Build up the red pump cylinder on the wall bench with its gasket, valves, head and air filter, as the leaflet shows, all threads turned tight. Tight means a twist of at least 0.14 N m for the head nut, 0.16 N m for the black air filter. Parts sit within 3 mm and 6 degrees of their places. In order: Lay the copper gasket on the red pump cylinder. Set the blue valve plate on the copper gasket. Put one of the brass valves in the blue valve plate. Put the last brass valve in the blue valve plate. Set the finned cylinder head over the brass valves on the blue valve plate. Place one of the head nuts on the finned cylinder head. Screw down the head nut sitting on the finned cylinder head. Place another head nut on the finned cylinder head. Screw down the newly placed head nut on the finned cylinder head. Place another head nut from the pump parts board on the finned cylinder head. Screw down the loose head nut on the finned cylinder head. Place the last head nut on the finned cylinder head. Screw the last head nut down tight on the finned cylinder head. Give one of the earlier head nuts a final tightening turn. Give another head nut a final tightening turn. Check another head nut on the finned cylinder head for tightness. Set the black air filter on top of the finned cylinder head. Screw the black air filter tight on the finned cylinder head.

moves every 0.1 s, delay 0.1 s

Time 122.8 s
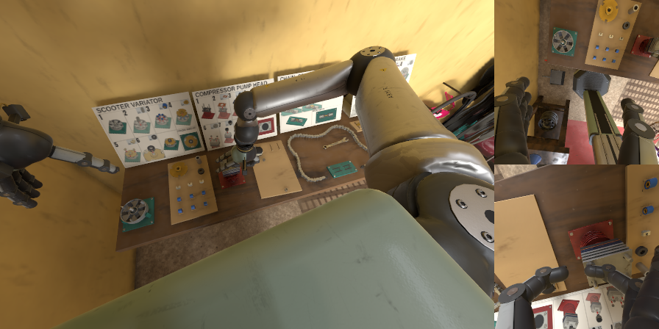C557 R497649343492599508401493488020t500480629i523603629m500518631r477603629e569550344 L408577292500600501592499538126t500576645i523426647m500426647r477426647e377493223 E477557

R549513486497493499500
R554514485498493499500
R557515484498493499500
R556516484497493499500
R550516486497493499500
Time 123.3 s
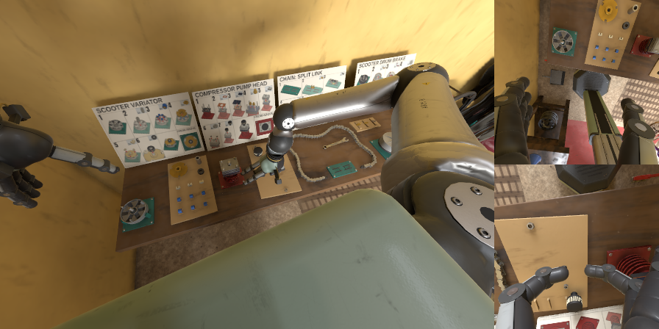C557 R524657336493600503403493475020t500480629i523603629m500518631r477603629e594554334 L408577292500600501592499538126t500576645i523426647m500426647r477426647e377493223 E477557

R543518488497493499500
R533519490498493499500
R525521492498494499500
R518522495498495499500
R511521497499496499500
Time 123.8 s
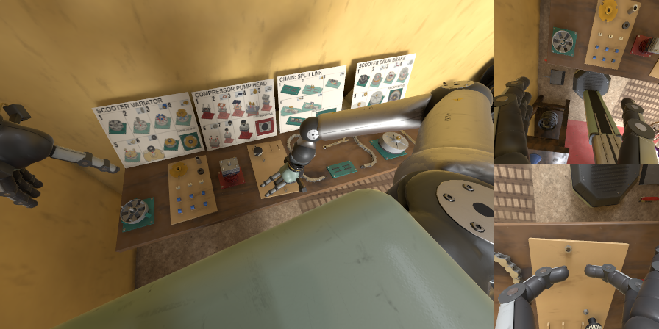C557 R543668331494600497407493464020t500480629i523603629m500518631r477603629e610557323 L408577292500600501592500538126t500576645i523426647m500426647r477426647e377493224 E477557

R505518498
R501510499
hold
hold
hold
hold
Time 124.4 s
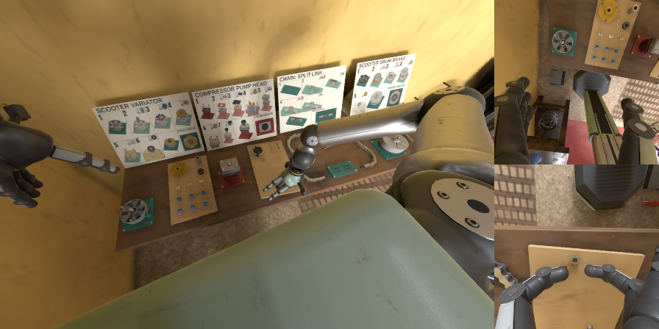C557 R545674330495600496408494461020t500480629i523603629m500518631r477603629e610560322 L408577292500600501592500538126t500576645i523426647m500426647r477426647e377493224 E477557

R500504499500499500500
R501510500500498500500
R501513499500498500500
R501512499
R500509499
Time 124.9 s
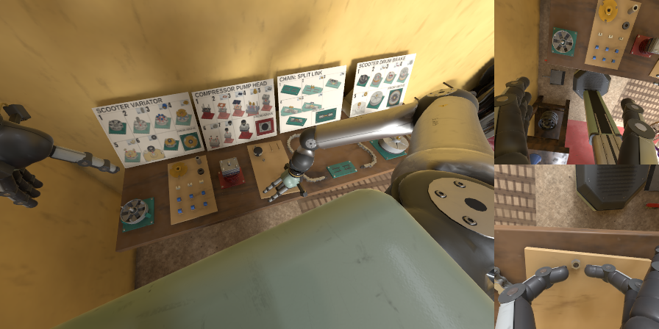C557 R545679330495600496409494459020t500480629i523603629m500518631r477603629e608562323 L408577292500600501592500538126t500576645i523426647m500426647r477426647e377493223 E477557

R500507499
R500504499
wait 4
R500500499
Rt500501500
R500500499t500502500m500498500
Rt500505500m500495500
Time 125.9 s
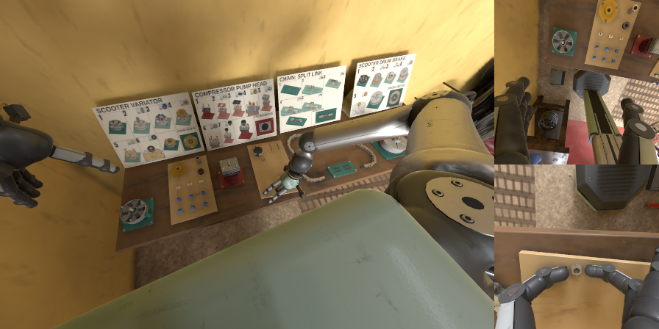C557 R545681331495600496409494459019t500481629i523603629m500518631r477603629e608563324 L408577292500600501592500538126t500576645i523426647m500426647r477426647e377493224 E477557

Rm500495500
Rm500495500
R500500499t500503501m500495500
Rm500497500
Rt500499499i500499501m500498498
Rt500501498i500496504m500495496r500495504
